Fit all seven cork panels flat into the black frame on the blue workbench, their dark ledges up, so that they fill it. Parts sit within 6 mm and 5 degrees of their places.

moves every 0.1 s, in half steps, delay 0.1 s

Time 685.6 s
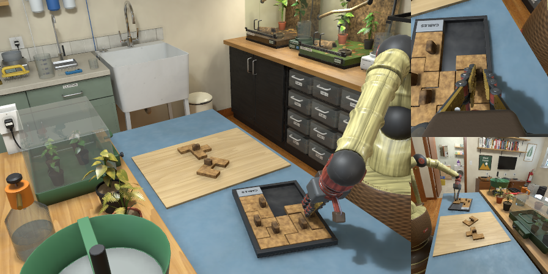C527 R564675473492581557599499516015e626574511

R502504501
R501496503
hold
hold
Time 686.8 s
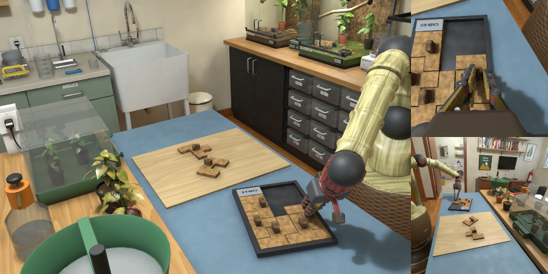C527 R564675473492581557599499516019e626574511

hold
hold
R504484502
R503468503
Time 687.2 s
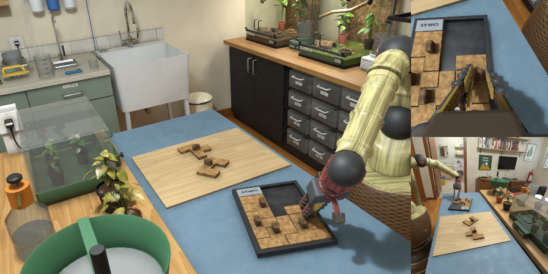C527 R564674473492581558599499516027e626574511

R493446506496498498500
R478432511492494499513
R445432523484486498500
R414444536473478498500
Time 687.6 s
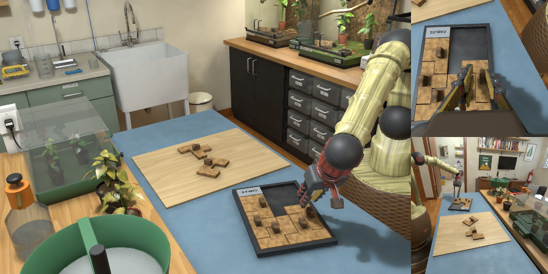C527 R559663475490585552598499520027e628569517

R388460547465472501500
R380470551461466506500
R381480553460462514500
R383484554461460521500
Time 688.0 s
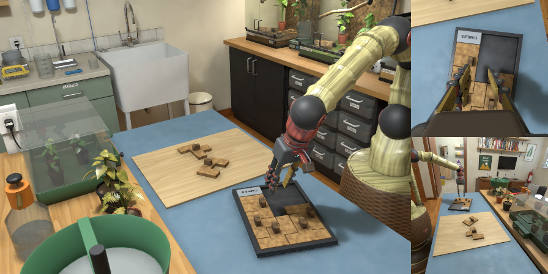C527 R535657484480595525591508540040e629564531

R387488555465460527500
R391490557469460533500
R393494562478458539500
R392494569485458542500
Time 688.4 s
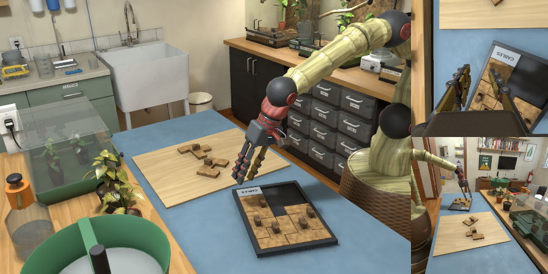C527 R512656495459591496573536559040e632563542

R393494577496460542500
R393494584508462540500
R398494592522464531500
R406498600535466521500
